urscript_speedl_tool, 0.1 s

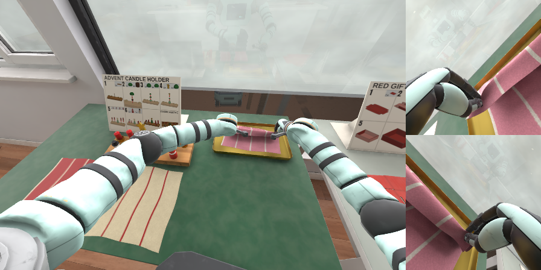R 331 522 499, 4 97 24, 15 -24 96, 0, tips 14 38 102, 17 49 105, 3 47 104. L 104 523 535, 4 97 23, -15 24 -96, 0, tips 13 -38 102, 16 -48 105, 3 -47 105. Base. Head 15 38. Camera 587, -3 72 69, 100 4 0

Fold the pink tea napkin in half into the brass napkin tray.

speedl(in_tool([0.000, 0.000, 0.000, 0.00, 0.00, 0.00]), a=5) # right
rq_move(255) # right
set_thumb([0.000, 0.000, 0.000]) # right
set_index([0.000, 0.000, 0.000]) # right
set_middle([0.000, 0.000, 0.000]) # right
speedl(in_tool([0.000, 0.000, 0.000, 0.00, 0.00, 0.00]), a=5) # left
rq_move(255) # left
set_thumb([0.000, 0.000, 0.000]) # left
set_index([0.000, 0.000, 0.000]) # left
set_middle([0.000, 0.000, 0.000]) # left
set_base([0.000, 0.000, 0.00])
set_head([0.00, 0.00])
